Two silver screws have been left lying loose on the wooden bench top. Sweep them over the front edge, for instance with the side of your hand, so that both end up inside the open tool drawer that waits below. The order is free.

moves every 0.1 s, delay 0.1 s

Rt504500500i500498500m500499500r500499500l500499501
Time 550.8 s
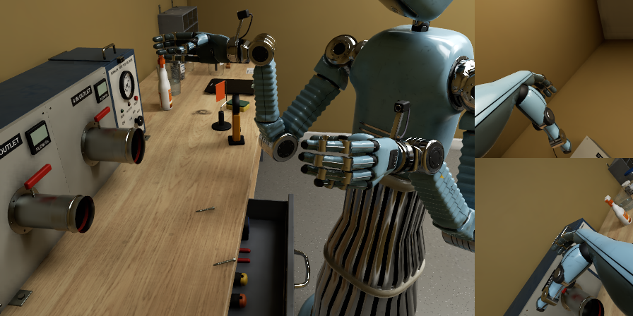C530 R455556496418503443443503582108t516523626i525655627m507655627r489656622l472656603e529628497 L530571383405500530528533590108t516477626i525345627m507345627r489344622l472344603e632643414

Rt508507502i501494501m500491501r500496500l497503498
Rt508507502i501489503r500496500
Rt509512503i501489503m500493501r500496500
Rt509513502i500491502m500495499r500496500l498503497
Rt509516501i500494501m500496499r500496500
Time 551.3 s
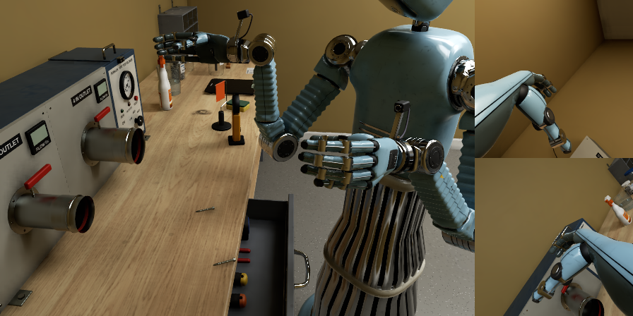C530 R455556496418503443443503582095t527533629i526643630m506646628r489651622l470657602e529628497 L530571384405500530528533590108t516477626i525345627m507345627r489344622l472344603e632643414

Rt509517500i500496500
Rt508517499i500496500l499503497
Rt508517497i500497499
Rt508517497i499497499
Rt507517496i499497499l499503497
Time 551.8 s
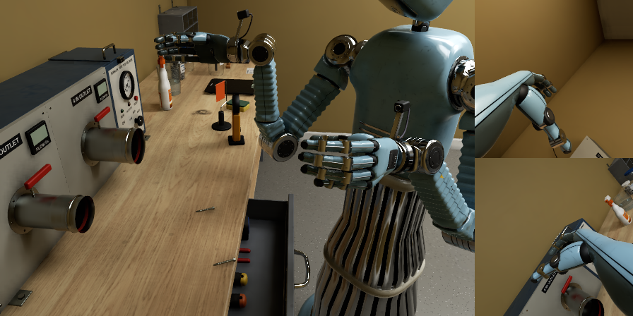C530 R455556496418503443443503582061t543561628i526636630m506643627r489648622l469658601e529628497 L530571384405500530528533590108t516477626i525345627m507345627r489344622l472344603e632643414

Rt507517496i500497499
R500500500t506517494i500497499l499503497
Rt505517493i500497499l499503497
R502505497501500500500t504516492i500496499l499503497e502504506
R505512492503499499500t503516491l499503497e505509516
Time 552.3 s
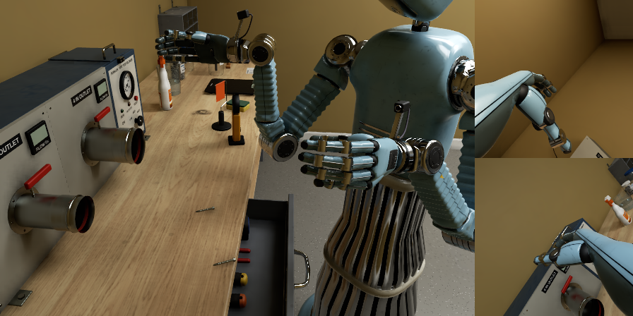C530 R455556496418503443443503582035t552586620i525631628m506643627r489648622l468661598e529628497 L530571383405500530528533590108t516477626i525345627m507345627r489344622l472344603e632643414

R508521486506498498500t502516490i500498499l499503497e511514518
R511529481508498498500t501515490l499503497e520518515
R512535478511497497500t501514490l499503497e522519520
R512537476513496496500t502508493l499503497e521517525
R512540477514495496500t503503496l499502497e519514526
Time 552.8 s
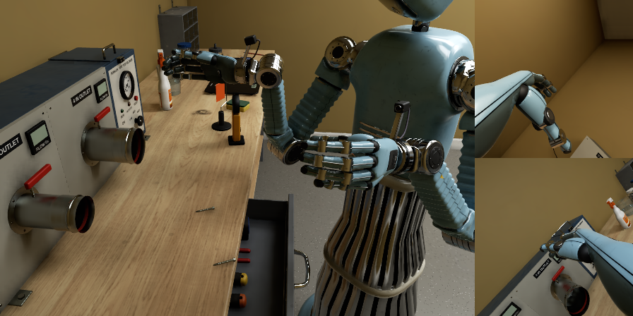C530 R460571486420515442441493580010t555609605i525628627m506643627r489648622l467665593e537636506 L530571383405500530528533590108t516477626i525345627m507345627r489344622l472344603e632643414

R512541477515495495500t505499499e520513523
R512541477515495495500t505499499l500498502e520511518
R512540477515495495500t505499499l501497504e520509516
R511540479516495495500t504500498l501497504e518507514
R510540480516495495500t504500498l501499501e515506513
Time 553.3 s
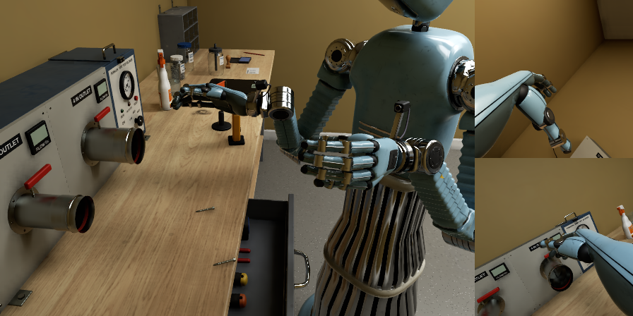C530 R467595474427538444433477571009t562610602i525628627m506643627r489648622l466665594e548643517 L530571383405500530528533590108t516477626i525345627m507345627r489344622l472344603e632643414

R510540480516495495500t502503496l499502497e513505512
R510540480516495495500t501505494l499504496e511503510
R510541480516495495500t501505494l499504496e510503508
R510543481515495495500t500504494l499503496e509503506
R509544481515496495500t500504494l500500499e508502504
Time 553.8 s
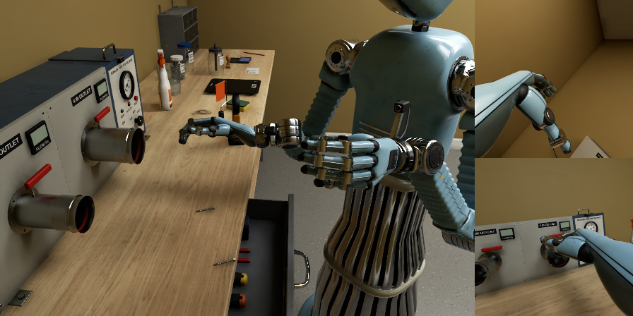C530 R472618463435560453426463556004t565615595i525628627m506643627r489648622l466667592e555645523 L530571383405500530528533590108t516477626i525345627m507345627r489344622l472344603e632643414

R509544481515496495500t499504494l499502497e506501502
R508544481513496495500t498505493e505501500
R506545482512496496500t497505493l499504496
R504543484510497497500t497504493
R502540488506498497500t497504493
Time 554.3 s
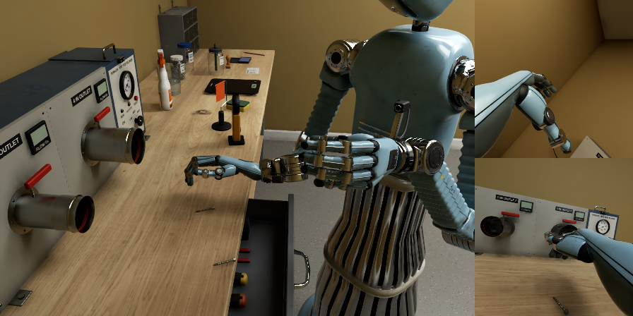C530 R477643454443575467419457540000t563622584i525628627m506643627r489648622l465667592e559646523 L530571383405500530528533590108t516477626i525345627m507345627r489344622l472344603e632643414

R499532491503498498500t497503494l501498502
R496524495t498502495l501497504
R496515498t499501496l501497504
Rt500501497l501498502
Rt501501497l501500500
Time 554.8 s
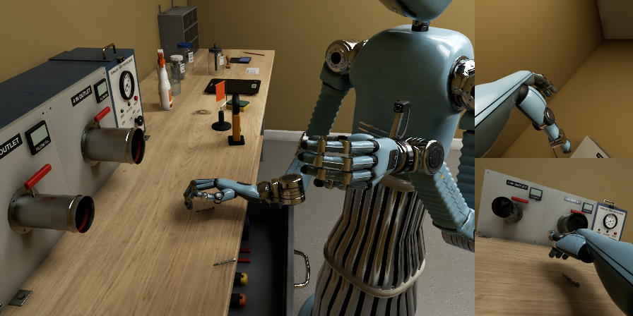C530 R475657450445578469418457537000t559626575i525628627m506643627r489648622l466664595e560646521 L530571383405500530528533590108t516477626i525345627m507345627r489344622l472344603e632643414

Rl500500499
Rt501500498l501499501
Rt501500498l503498503
Rt502500498l501497503
Rt502501498l499500500
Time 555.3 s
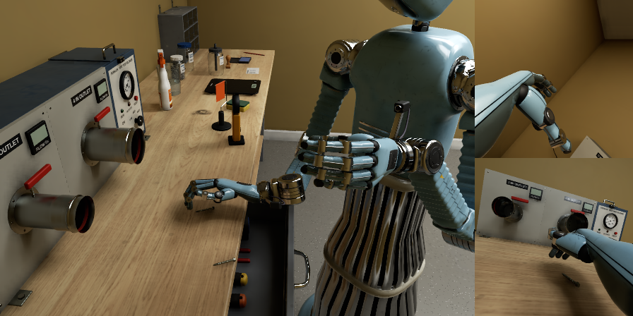C530 R476657450445578469418457537000t561627571i525628627m506643627r489648622l468663596e560646521 L530571383405500530528533590108t516477626i525345627m507345627r489344622l472344603e632643414

Rt501501498l498502498
Rl500500499
Rt500500499l500500499
Rl500499500
Rl501497502
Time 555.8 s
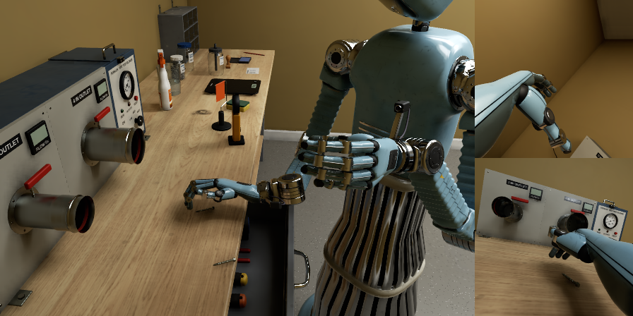C530 R476657450445578469418457537000t562628569i525628627m506643627r489648622l467662596e560646521 L530571383405500530528533590108t516477626i525345627m507345627r489344622l472344603e632643414

Rl501496503
Rl501496503
Rl501496503
Rl501496503
Rl501497502
R499504504l501497502e497499505
R497510512
R494513519l500498501
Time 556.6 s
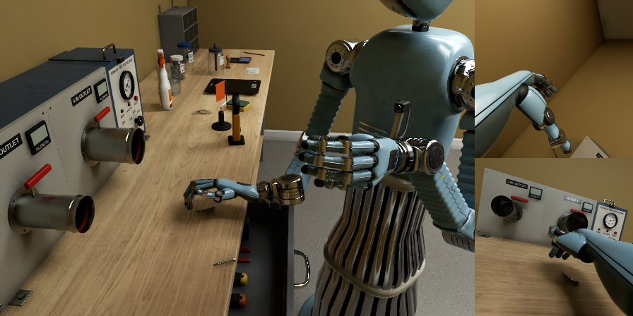C530 R475658452445578469418457537000t562628569i525628627m506643627r489648622l469653602e559646522 L530571383405500530528533590108t516477626i525345627m507345627r489344622l472344603e632643414

R492511523l500498501
R494510518
R498513509l501498501
R502513501
R507510498l501498500
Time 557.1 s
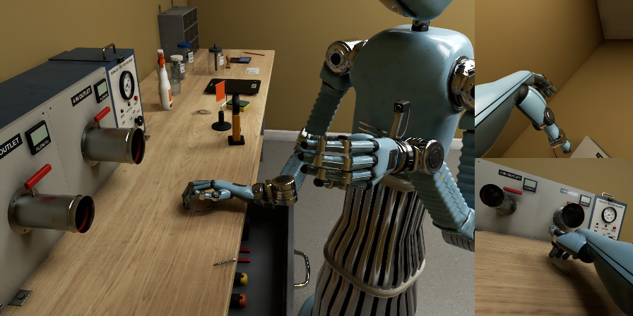C530 R473665460445578469418457537000t562628569i525628627m506643627r489648622l470650604e560646529 L530571384405500530528533590108t516477626i525345627m507345627r489344622l472344603e632643414

R516506495l500498500
R527505492m500496501r499496501l500498500
R537504488m499493501r499492502l500497501e518504495
R545504485m499490501r499489503l501497501e512503495
R547504485m498489501r499489503l501497501e507502495
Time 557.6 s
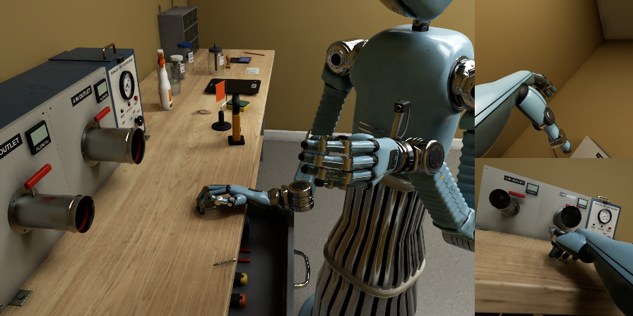C530 R486666456444577469419455537000t562628569i525628627m507644627r489649622l470646604e566647528 L530571383405500530528533590108t516477626i525345627m507345627r489344622l472344603e632643414

R547505485m498490501r498490503l501497501e504501493
R544506486l501497501e509502491
R539506487m499495502l500497501e516503490
R537507488m499497502r499494502l500497500e519503489
R536507488m500499502r499495502
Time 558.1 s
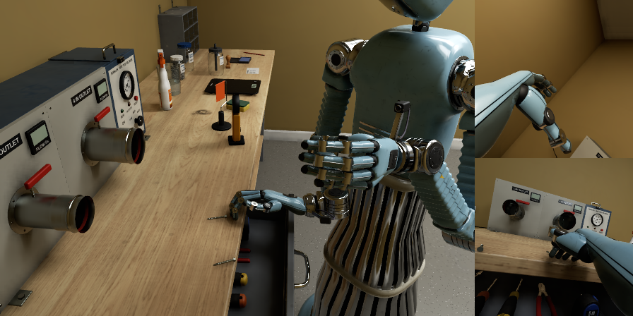C530 R508666448443576469419454537000t562628569i525628627m506641628r488646623l471641606e570648524 L530571384405500530528533590108t516477626i525345627m507345627r489344622l472344603e632643414

R535506489m501498501r500495501l501497500
R532505490m501497500l501497501
R522496492m501500499r501499500l501496501
R512487496m500502499r501504499
R502484499
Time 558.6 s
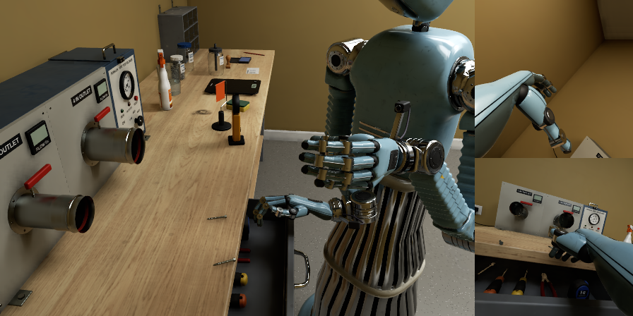C530 R523666443445577469418456537000t562628569i525628627m507640628r488643624l472636607e579649519 L531571383405500530528533590108t516477626i525345627m507345627r489344622l472344603e632643414

R494484502r500503499
R485486502499499500500
R478489501498497501500
R472490493495495501500e477499505
R468489480491492501500e472498499
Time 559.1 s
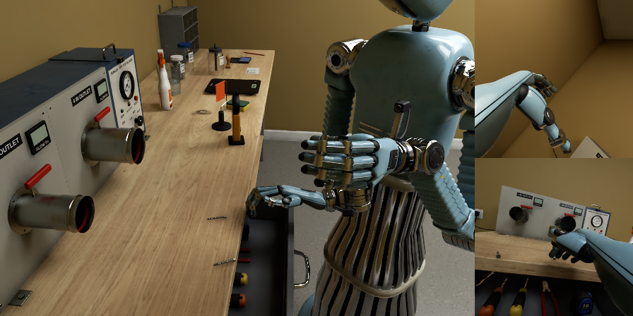C530 R515658442446576464416458535000t562628569i525628627m507642628r489647622l472635607e574648521 L530571384405500530528533590108t516477626i525345627m507345627r489344622l472344603e632643414

R468490468490490502500e471497491
R472493460492488501500
R476497454498487500500
R478501451504487500500
R480506453508489501500
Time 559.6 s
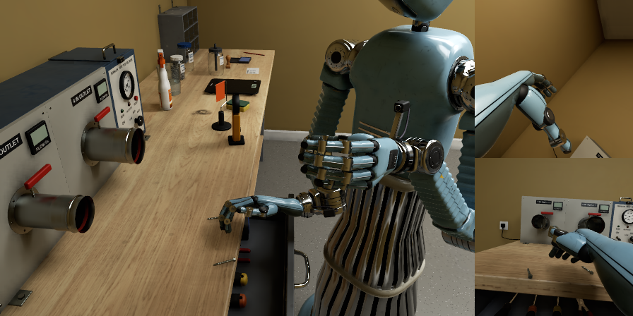C530 R501655422455572447411460522000t562628569i525628627m507642628r489647622l472635607e562647515 L530571384405500530528533590108t516477626i525345627m507345627r489344622l472344603e632643414

R482510458510491501500e478489471
R485513468508494501500e483490475
R488514480e490493482
R493511490
hold
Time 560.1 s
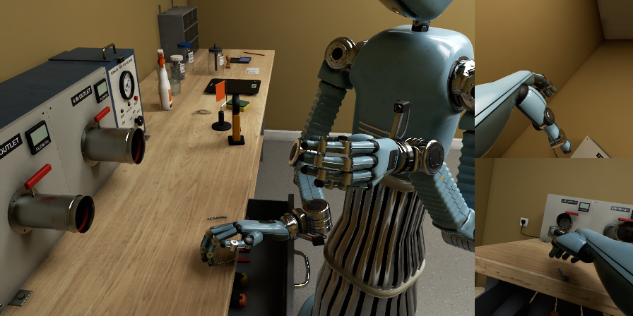C530 R492661405459577452410457507000t562628569i525628627m507642628r489647622l473635607e552642500 L530571383405500530528533590108t516477626i525345627m507345627r489344622l472344603e632643414

R500501500
R500500500501500500500
hold
hold
R501504500
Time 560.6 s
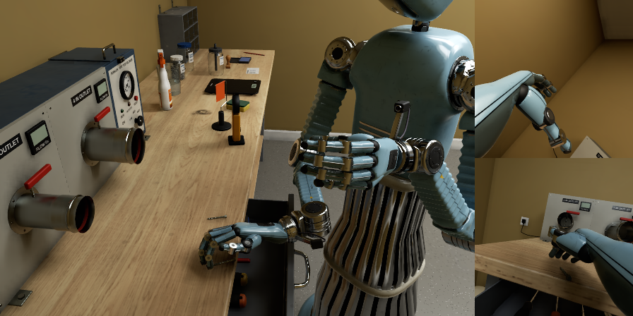C530 R492662405459578452410457507000t562628569i525628627m507642628r489647622l473635607e552642500 L530571383405500530528533590108t516477626i525345627m507345627r489344622l472344603e632643414

R502510500
R503513500
R504512500
R512509501
R523506502m500499500
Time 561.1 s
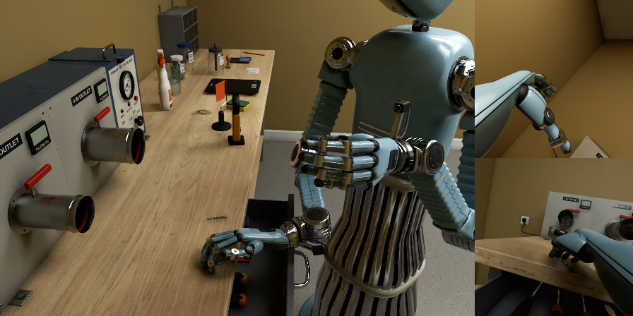C530 R494666405458577452411456506000t562628569i525628627m507645627r489650622l473636606e554642499 L530571384405500530528533590108t516477626i525345627m507345627r489344622l472344603e632643414

R532505502m499496500r499496502l498499500
R536504502m498493500r499494503l497498500
R537504501m498491501r498491503l496497500
R537505502m498490501r498490503l497496501
R534504502m499491502l499497502e516503501
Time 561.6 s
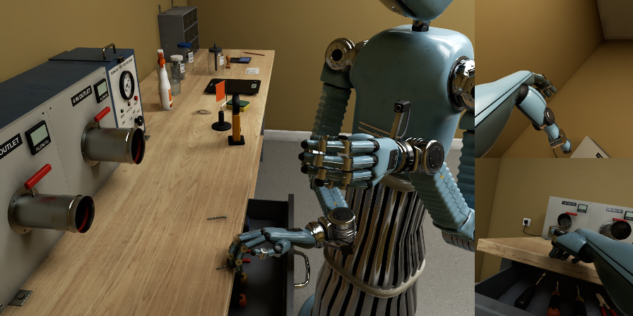C530 R511666405457577452411455506000t562628569i525628627m506641627r488649623l470635606e562644500 L530571384405500530528533590108t516477626i525345627m507345627r489344622l472344603e632643414

R528501501m501500501l502500501
R518492500m501506500r501502499l503502500
R508486501m501507499r501506498l503502499
R498484500r501506498l501502499
R489486500r501504499
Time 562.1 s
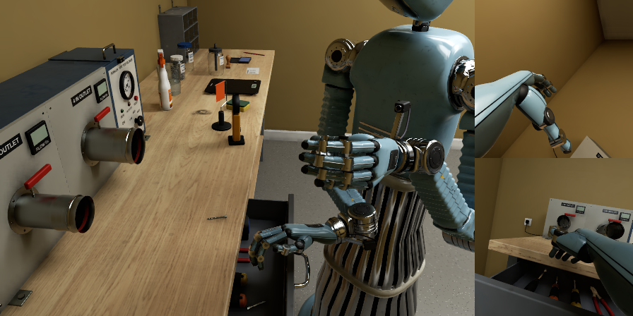C530 R521662406459578452410457507000t562628569i525628627m506641628r488645623l472635606e567645501 L530571383405500530528533590108t516477626i525345627m507345627r489344622l472344603e632643414

R481488503498502500500
R473489508496504500500
R468489517494506499500
R466489529491509499500e488501516
R467492539490511500500e487501521
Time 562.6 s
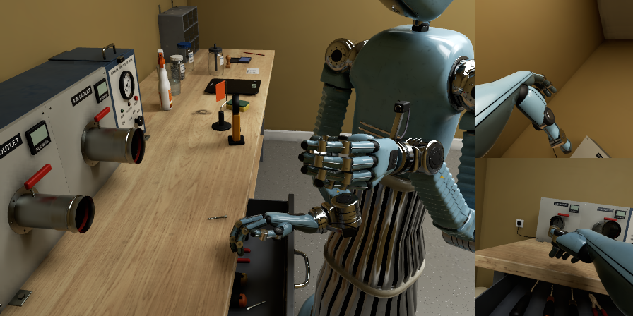C530 R508656411457575450410459516000t562628569i525628627m506642627r489647623l472636606e564645503 L530571383405500530528533590108t516477626i525345627m507345627r489344622l472344603e632643414

R469495543493512501500e482499523
R472499544499512501500e484499521
R473502544506512500500e490500518
R476507542510510499500e494500517
R478510538510508499500e500500515
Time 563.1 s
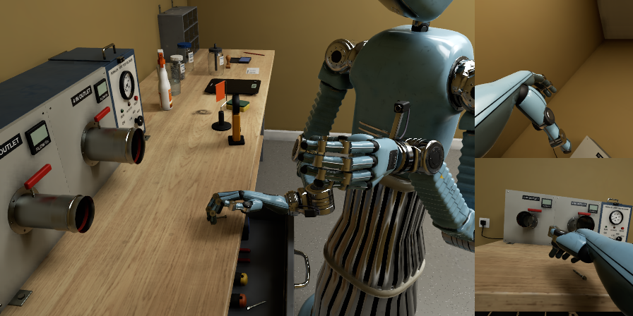C530 R490656437446575460416459536000t562628569i525628627m506642627r489647623l472636606e555645516 L530571383405500530528533590108t516477626i525345627m507345627r489344622l472344603e632643413

R481513529507506499500e503500512
R485515518504503499500
R491511509
hold
hold
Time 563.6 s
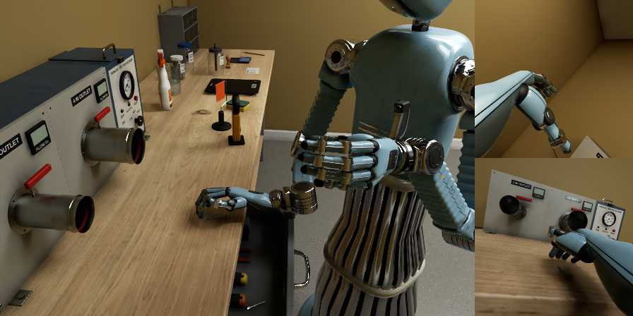C530 R483662447446578469418457537000t562628569i525628627m506642627r489647623l472636606e556645521 L530571383405500530528533590108t516477626i525345627m507345627r489344622l472344603e632643414

R500500500
hold
R500501499
R501505498
R502510497
R501512497
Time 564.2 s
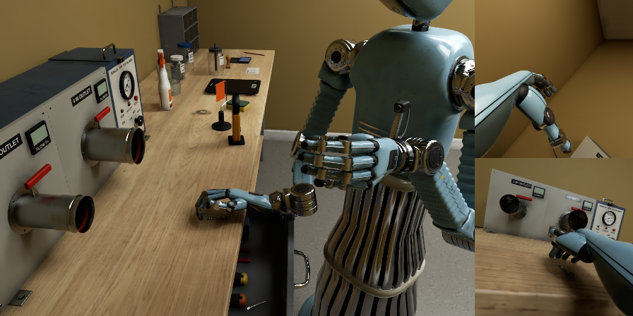C530 R483664446445578469418457537000t562628569i525628627m506642627r489647623l472636606e556645520 L530571383405500530528533590108t516477626i525345627m507345627r489344622l472344603e632643414

R503511498
R511507497
R520506494m500498500r499497500
R530504491m500495501r499494501l499498501
R536504489m500492501r498492502l499497502
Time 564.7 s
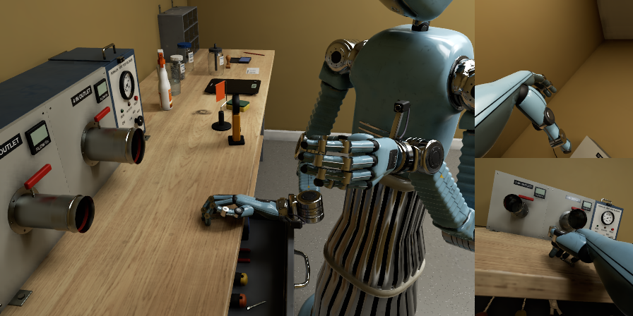C530 R491666443444577469418456537000t562628569i525628627m507645627r489650621l472637606e561646518 L530571384405500530528533590108t516477626i525345627m507345627r489344622l472344603e632643414

R537504488m500491502r498491502l498496502e517504491
R536505489m499491502r498490503l499495502e516503491
R534505489m498492501e517502490
R534506489m498494501r499492503l500497501
R533507489m498497500r500494503l500499500 L500500500
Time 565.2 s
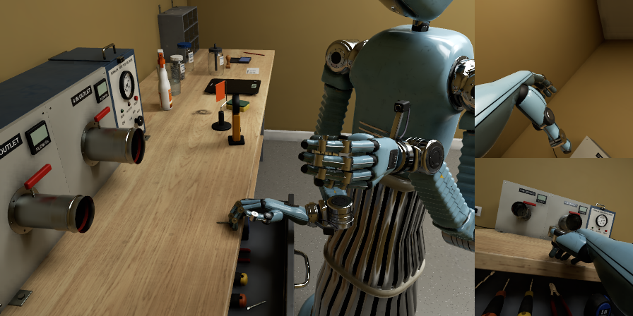C530 R508666438443576470419454537000t562628569i525628627m506640628r488646623l471633607e567648514 L530571384405500530528533590108t516477626i525345627m507345627r489344622l472344603e632643414

R532507490m498499500r501495502l500502499
R527506492m498499500r502495502l501503499
R520501494m501503499r501501499
R511500497r500504498
Rm502502500r499504498
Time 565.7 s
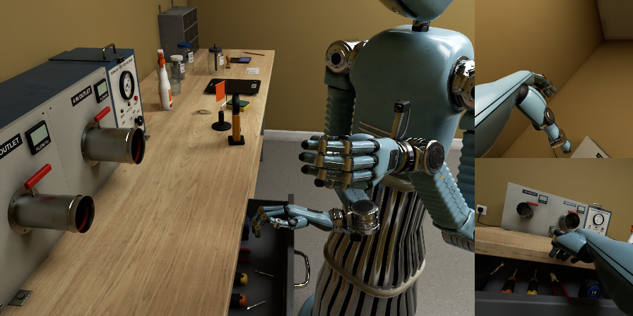C530 R522667433445577469418457537000t562628569i525628627m505641627r489643624l472635607e576648509 L531571383405500530528533590108t516477626i525345627m507345627r489344622l472344603e632643414

Rr499503499
hold
Rr500501500
Rt502499502i500494501m500495501r500493501l500497500
R499493500500500502500t508483525i500498500m500485500r500483501l500495500
R499483500501500504500t497455550i500512500m500498500r500494500l500508500
R499473501502500506500t470428554i500521499m500515499r500511499l500520499
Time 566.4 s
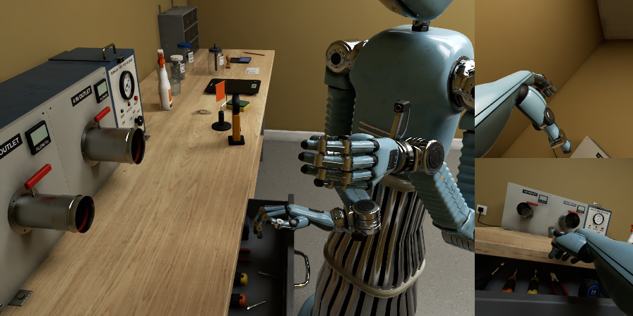C530 R522666433445577469418456537000t567624575i525625628m507635628r488639623l473632607e576648509 L530571383405500530528533590108t516477626i525345627m507345627r489344622l472344603e632643414

R498464501502500508500t451416533i500526500m500519499r500521499l500520497
R498461500502500509500t462443510m500515499l500511496e488499498
R498461500502500509500t480470499l501503499
R498466500501500508500t489485496m500504500l501502499
R498474501501500507500
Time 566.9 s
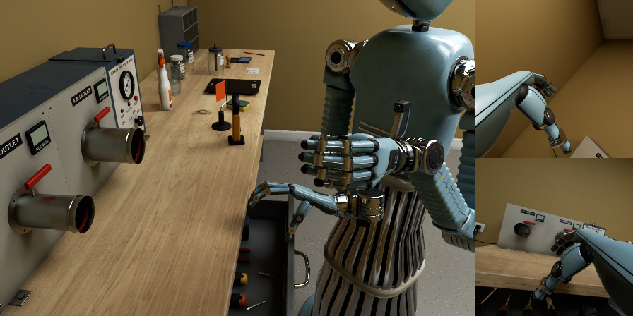C530 R520647434434570471425444535108t523529629i525655628m507654627r488655622l472656603e572647508 L530571383405500530528533590108t516477626i525345627m507345627r489344622l472344603e632643414

R499485501
R499494500500500502500
Rt499500500
hold
hold
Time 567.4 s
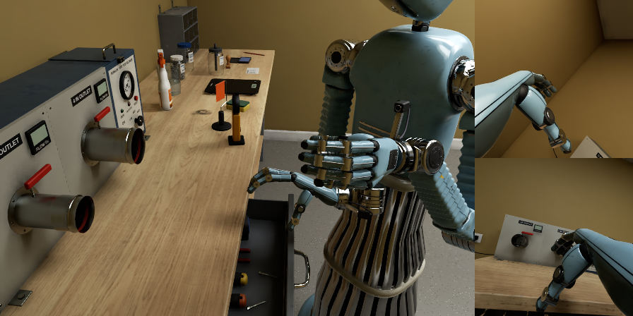C530 R520640434430566472429439534108t516522626i525655628m507655627r488655622l472656603e570647507 L530571383405500530528533590108t516477626i525345627m507345627r489344622l472344603e632643414

hold
hold
hold
hold
hold
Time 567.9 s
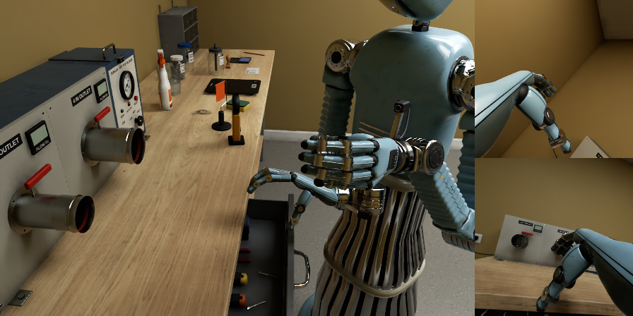C530 R520640434430566472429439534108t516523627i525655628m507655627r488655622l472656603e570647507 L530571383405500530528533590108t516477626i525345627m507345627r489344622l472344603e632643414

hold
hold
hold
hold
hold
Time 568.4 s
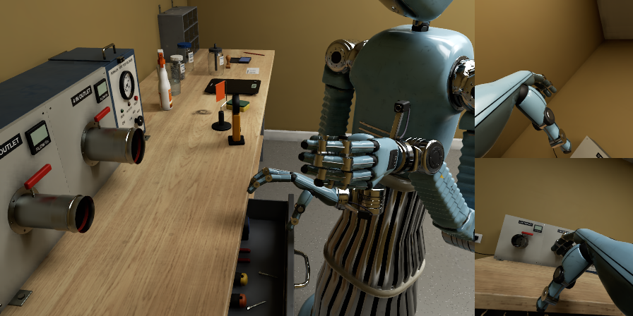C530 R520640434430566472429439534108t516523627i525655628m507655627r488655622l472656603e570647507 L530571383405500530528533590108t516477626i525345627m507345627r489344622l472344603e632643414

hold
hold
hold
hold
hold
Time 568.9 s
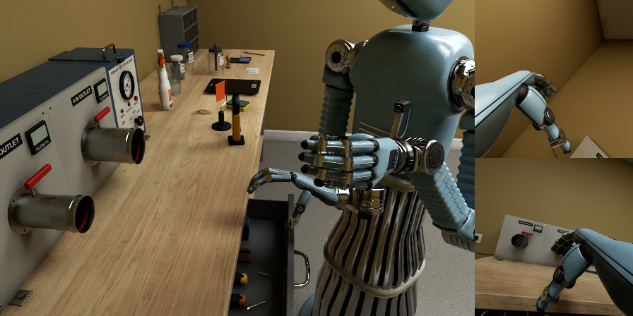C530 R520640434430566472429439534108t516523627i525655628m507655627r488655622l472656603e570647507 L530571383405500530528533590108t516477626i525345627m507345627r489344622l472344603e632643414

done
